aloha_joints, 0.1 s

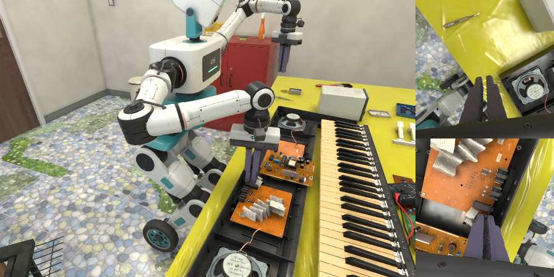R joints 75 73 -67 110 -91 99 118, 409 -373 38, 0 0 -100, -99 -14 0, 6. L joints -26 134 44 105 130 -88 106, 400 270 207, 0 0 -100, 91 -42 0, 8. Torso joints 193. Base. Camera 506 -974 516, -32 81 -50, 93 36 0
[-0.460, 2.343, 0.771, 1.831, 2.261, -1.539, 1.845, 0.06, 1.316, 1.271, -1.175, 1.920, -1.591, 1.735, 2.058, 0.05, 0.193, 0.000, 0.000, 0.000]

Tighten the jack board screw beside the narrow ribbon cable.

[-0.460, 2.343, 0.771, 1.831, 2.261, -1.539, 1.846, 0.07, 1.313, 1.274, -1.173, 1.923, -1.590, 1.735, 1.953, 0.08, 0.193, 0.000, 0.000, 0.000]
